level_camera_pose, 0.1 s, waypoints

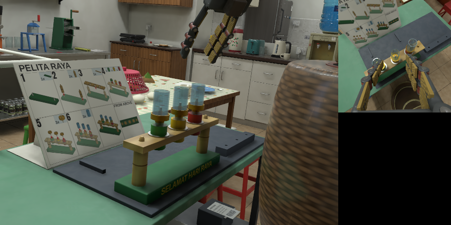R 75 57 816, -26 82 51, 90 0 44, 58. Camera 410, 2 25 97, 100 -9 0
R519514454474582551590500544058

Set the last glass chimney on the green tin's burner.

R519514454475582551590500544058
